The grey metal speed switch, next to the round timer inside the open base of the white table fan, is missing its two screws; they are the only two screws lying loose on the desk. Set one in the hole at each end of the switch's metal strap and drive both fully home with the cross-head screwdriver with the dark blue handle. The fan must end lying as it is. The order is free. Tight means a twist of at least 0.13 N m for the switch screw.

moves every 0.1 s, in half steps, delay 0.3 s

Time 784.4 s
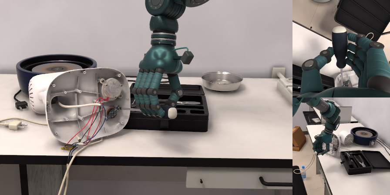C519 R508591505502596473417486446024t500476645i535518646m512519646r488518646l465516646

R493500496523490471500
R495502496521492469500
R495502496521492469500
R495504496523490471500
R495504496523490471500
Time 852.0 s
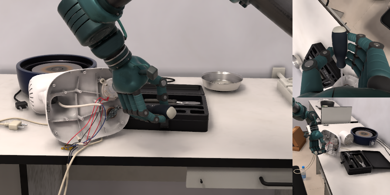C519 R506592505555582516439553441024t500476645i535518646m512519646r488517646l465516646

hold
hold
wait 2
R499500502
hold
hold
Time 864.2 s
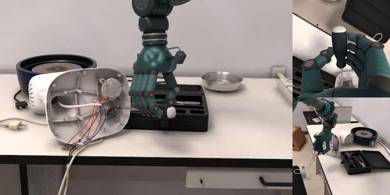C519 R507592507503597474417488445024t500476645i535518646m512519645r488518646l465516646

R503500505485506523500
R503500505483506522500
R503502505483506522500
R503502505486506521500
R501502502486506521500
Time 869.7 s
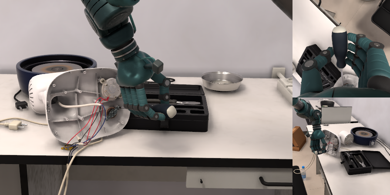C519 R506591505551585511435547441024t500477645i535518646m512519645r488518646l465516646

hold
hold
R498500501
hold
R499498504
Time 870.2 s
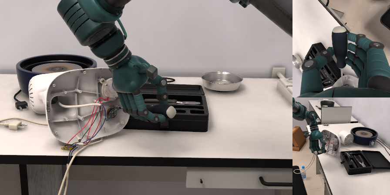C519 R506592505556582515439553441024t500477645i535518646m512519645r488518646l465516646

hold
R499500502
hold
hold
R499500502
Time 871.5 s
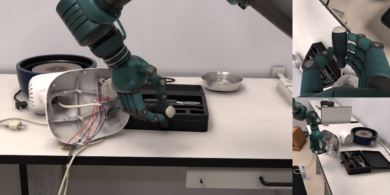C519 R505592506556582515439553441024t500477645i535518646m512519645r488518646l465516647

R499498504495502509500
R501498504492502512500
R501498504492504514500l500488495
R501498504490504514500
R501498504489504516500
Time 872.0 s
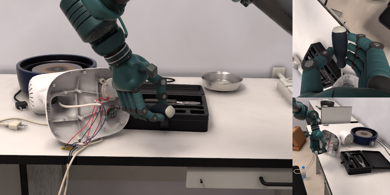C519 R506592506552584512436548441024t500477645i535518646m512519646r488518646l465516647

R501498504486506519500
R501498504486506521500
R503498505486506521500
R503498505486506521500
R502498507485506523500
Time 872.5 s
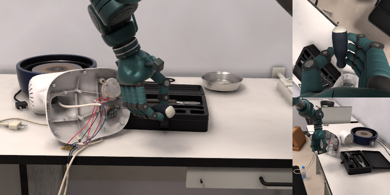C519 R506592506539592500427531439024t500477644i535519646m512520646r488518646l465516646

R503498505485506523500
R503498505486506521500
R501498504486506521500
R503498505485506523500
R503500505485506523500
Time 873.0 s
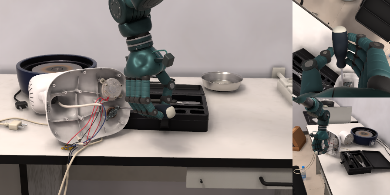C519 R506592507524596488421512441024t500477644i535519646m512520646r488518646l465516646

R503500505484506520500
R503500505484506520500
R503500505485508523500
R503500505485508523500
R503500505485506523500
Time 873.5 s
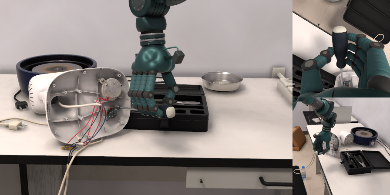C519 R507591507506597475417491444024t500477644i535519646m512520646r488518646l465516646

R503500505486506521500
R503500505486506521500
R503500505483506522500
R503502505483506522500
R503502505486506521500
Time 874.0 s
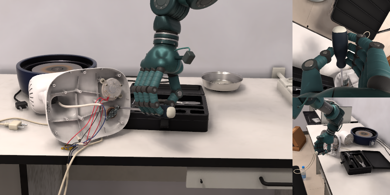C519 R507591507487592464418469451024t500477644i535519646m512520646r488518646l465516646

R503502505486508521500
R503504505485508523500
R503502505485506523500
R503502505486506521500
R501502504486506521500
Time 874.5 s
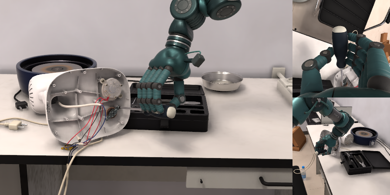C519 R508592508467582453424447462024t500477644i535519646m512520646r488518646l465516646

R501504502484506520500
R503504505483506522500
R503504505485506523500
R501504504486508521500
R501504502486508521500
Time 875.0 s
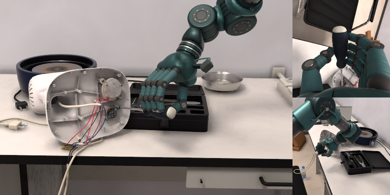C519 R508592508453569445432432472024t500477644i535519646m512520646r488518646l465516646

R501504502486506521500
R501504502486506521500
R501504502484506520500
R501502502484506520500
R501502502490504514500
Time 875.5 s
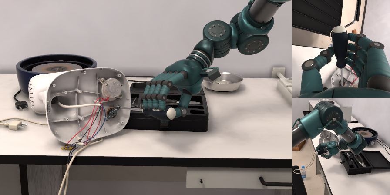C519 R509593508438551441445418486024t500477644i535519646m512520646r488518646l465516646

hold
hold
hold
R501500498
R504500495
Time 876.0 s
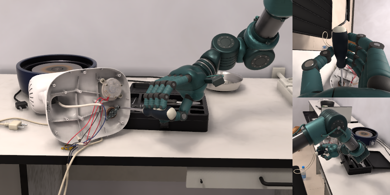C519 R509593508433543439451413492024t500477644i535519646m512520646r488518646l465516646

R504498493
R502498494
R499496498509498490500
R498496499517494478500
R497494497520492472500
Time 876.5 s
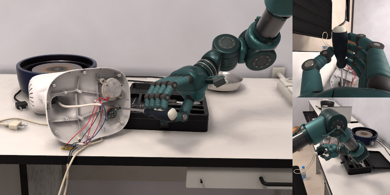C519 R509593507433543439451413492024t500477644i535519646m512520646r488518646l465516646

R498494499521492470500
R496494499521490470500
R496494499523490471500
R494496498522492473500
R494494498521492470500
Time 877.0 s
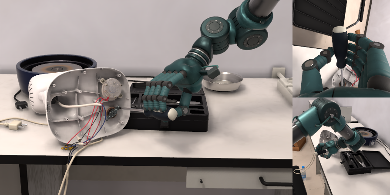C519 R509592507452568445433431473024t500477644i535519646m512520646r488518646l465516646

R496496499521492470500
R496494499523492471500
R495494496523492471500
R495496496521492470500
R495498496521492470500
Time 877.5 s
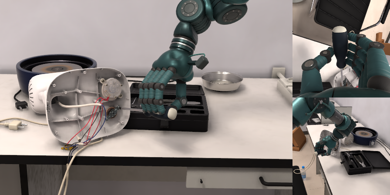C519 R508592507475587457421456457024t500477644i535519646m512520646r488518646l465516646

R495498496523490471500
R495498496523490471500
R495498496523492471500
R495498496521492470500
R493500496521492470500
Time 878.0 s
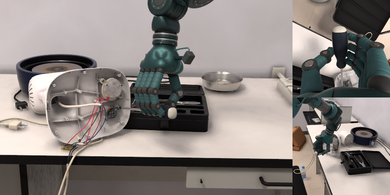C519 R508591506502596473417486446024t500477644i535519646m512520646r488518646l465516646

R493500496523490471500
R493500496523490471500
R495502496523490471500
R495504496521492470500
R495504495521492469500
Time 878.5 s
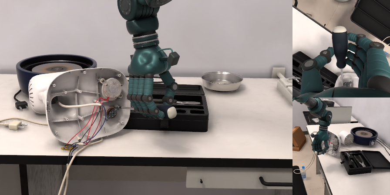C519 R507591506528596492422517440024t500477644i535519646m512520646r488518646l465516646

R495502496521492470500
R493504496523490471500
R495504496520490472500
R497504495514494481500
hold
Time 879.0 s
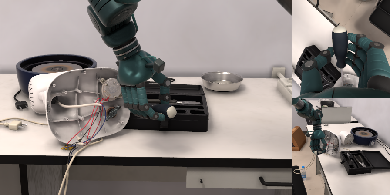C519 R506591505549587509433544440024t500477644i535519646m512520646r488518646l465516646

hold
R499502502501500498500
hold
hold
hold
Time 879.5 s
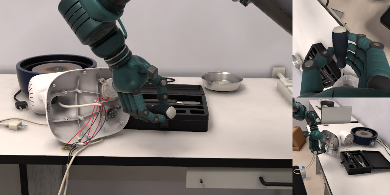C519 R506592505556582516438553442024t500477644i535519646m512520646r488518646l465516646

R502500501496502507500
R504502501489504516500
R506500502483506522500
R506498502480508526500
R506496502482508526500
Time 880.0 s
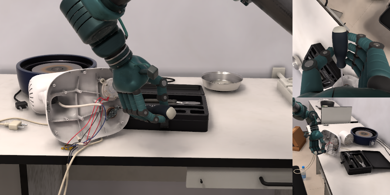C519 R506592505550586511434546440024t500477644i535519646m512520646r488518646l465516646

R503496503483506524500
R503496503486506519500
R501496502489504516500
R500498500493502509500
hold
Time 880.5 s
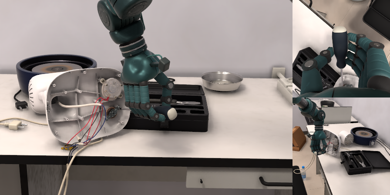C519 R507592505534594497424525440024t500477644i535519646m512520646r488518646l465516646

R500500500
hold
hold
R498500499506498493500t500528488i500486495l500489496
R496500499513496485500
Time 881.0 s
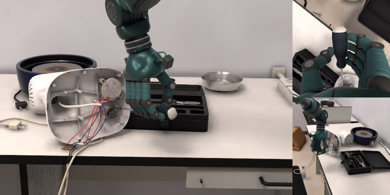C519 R507592505531595494423521440024t500477644i535519646m512520646r488518646l465516646

R492502498516494480500
R494502498517492476500
R494502498518492474500
R496502499518492474500
R498502499516494480500
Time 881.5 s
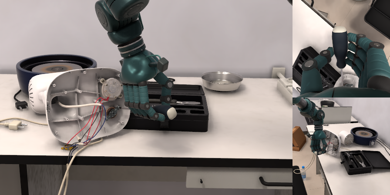C519 R506592505542590504429536440024t500477644i535519646m512520646r488518646l465516646

R498502499510496486500
R498500499507498491500
hold
hold
hold
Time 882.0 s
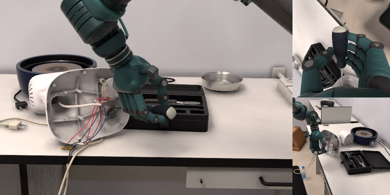C519 R506592505555582515438552442024t500477644i535519646m512520646r488518646l465516646

hold
R499502502
hold
R499500504
hold
R498500501
hold
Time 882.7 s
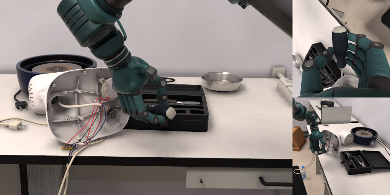C519 R506592506556582516439553442024t500477644i535519646m512520646r488518646l465516646

R500500500
hold
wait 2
R499500502
hold
R499500502
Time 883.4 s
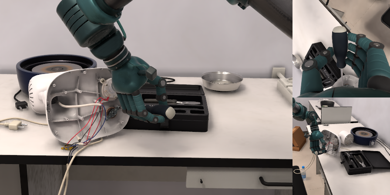C519 R506592506556582516439553442024t500477644i535519646m512520646r488518646l465516646

hold
R499500502497500503500
R499498504493502509500
R499498504492504512500
R501498504490504514500
R501498504490504514500
R501498504489504516500
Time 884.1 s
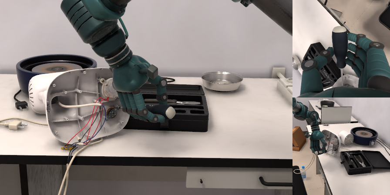C519 R506592506551585512435547441024t500477644i535519646m512520646r488518646l465516646

R501498504486506519500
R501498504486506521500
R501498504486506521500
R501498504486506521500
R503498505483506522500
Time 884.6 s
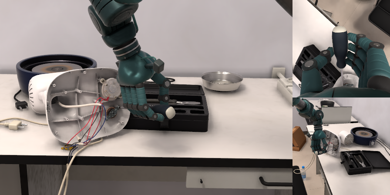C519 R506592506540592502427533440024t500477644i535519646m512520646r488518646l465516646

R503498505483506522500
R501498504486506521500
R501498504486506521500
R503500505483506522500
R503500505483506522500
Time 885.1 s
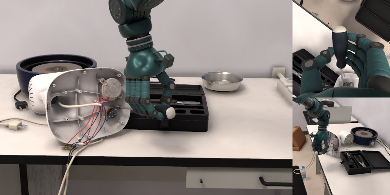C519 R506592507523596488420512441024t500477644i535519646m512520646r488518646l465516646

R503500505485506523500
R503500505485506523500
R503500505484506520500
R503500505484506520500
R503500505486506521500
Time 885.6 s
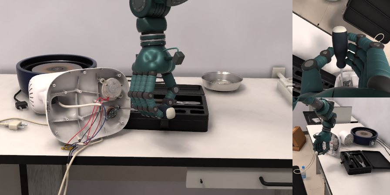C519 R507592507505597476417490445024t500477644i535519646m512520646r488518646l465516646

R503500505485506523500
R501500504483506522500
R503500505483506522500
R503502505486506521500
R503502505486506521500
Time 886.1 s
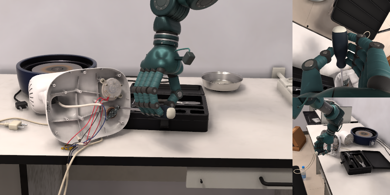C519 R507592507487592463418469452024t500477644i535519646m512520646r488518646l465516646

R501502504484506520500
R503502505483506522500
R503502505485506523500
R503502505485506523500
R501502502484506520500
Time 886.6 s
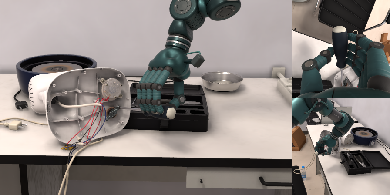C519 R508592508469583453423450461024t500477644i535519646m512520646r488518646l465516646

R501504502484506520500
R501504502486506521500
R501504502485506523500
R501502504485506523500
R501504504484506520500
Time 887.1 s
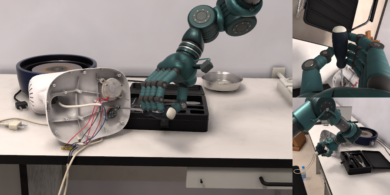C519 R508593508453570446432432472024t500477644i535519646m512520646r488518646l465516646

R501502502484506520500
R501504502486506521500
R503504503486506521500
R501504502486506521500
R501502502490504514500
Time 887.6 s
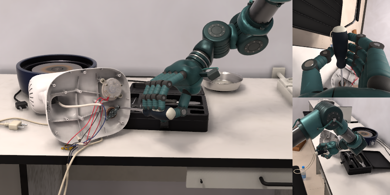C519 R508593508439553441444419485024t500477644i535519646m512520646r488518646l465516646

hold
hold
R498500501499500502500
hold
hold
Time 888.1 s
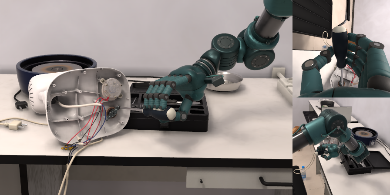C519 R509593508433543440451413492024t500477644i535519646m512520646r488518646l465516646

R501500498
R501500496
R502498494
R501498496501500498500
R501498498509496490500
R499496498516492480500
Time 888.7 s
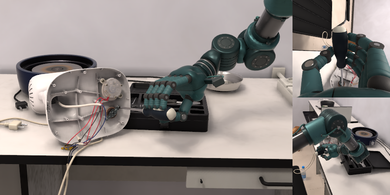C519 R509593508433543440451413492024t500477644i535519646m512520646r488518646l465516646

R497494497520492472500
R496494499521492470500
R496494499521492470500
R496494499521492470500
R496494499522492473500
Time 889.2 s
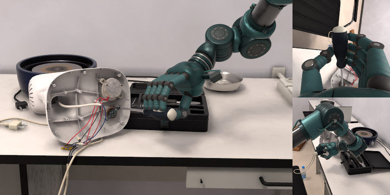C519 R509593507443559442440423481024t500477644i535519646m512520646r488518646l465516646

R496496499522490473500
R496496499521492470500
R494496498521492470500
R495494496523492471500
R495496496523490471500
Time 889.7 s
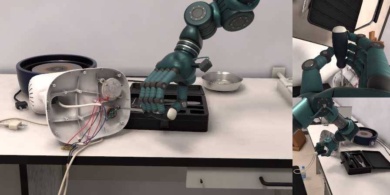C519 R508592507468582453424448462024t500477644i535519646m512520646r488518646l465516646

R495496496521492470500
R494498498521492470500
R495498496523492471500
R495498496523490471500
R495500496523490471500
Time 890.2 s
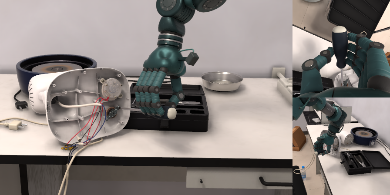C519 R507592506491593466417474450024t500477644i535519646m512520646r488518646l465516646

R495500496521492470500
R495500496521492470500
R495500496523492471500
R495502496523490471500
R495502496523490471500
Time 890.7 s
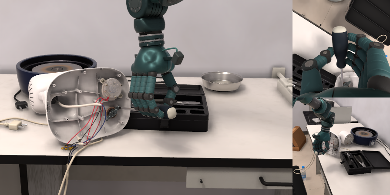C519 R507592506520597485419508441024t500477644i535519646m512520646r488518646l465516646

R495504496521490470500
R495504496521492469500
R495504495523492469500
R495504495520492472500
R497504497514494481500
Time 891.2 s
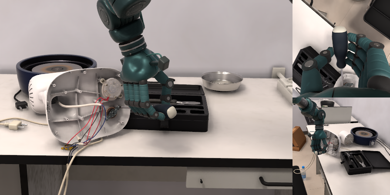C519 R506592506542591503429535439024t500477644i535519646m512520646r488518646l465516646

hold
hold
hold
hold
hold
